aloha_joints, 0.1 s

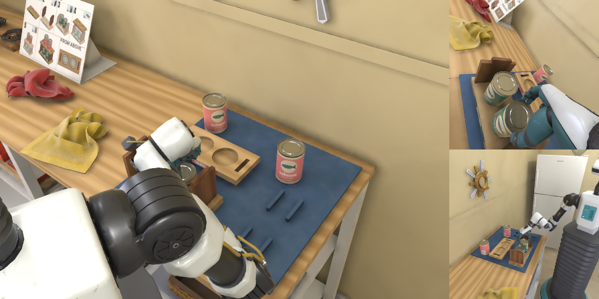R joints -2 24 131 4 -97 36, 388 -342 142, 0 -1 -100, 89 -46 1, 69, tips 15 5 124, 24 89 126, 6 89 126, -10 40 66, -22 39 60. Torso joints 432. Base. Camera -340 -112 894, 66 -32 -68, -47 -88 -3
[-0.032, 0.427, 2.288, 0.062, -1.685, 0.636, 0.72, 0.015, 0.005, 0.124, 0.024, 0.089, 0.126, 0.006, 0.089, 0.126, -0.010, 0.040, 0.066, -0.022, 0.039, 0.060, 0.432, 0.000, 0.000, 0.000]

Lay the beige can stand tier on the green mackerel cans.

[0.016, 0.607, 2.363, 0.262, -1.755, 0.711, 0.62, 0.015, 0.017, 0.124, 0.023, 0.084, 0.126, 0.006, 0.083, 0.125, -0.010, 0.040, 0.065, -0.022, 0.039, 0.059, 0.432, 0.000, 0.000, 0.000]
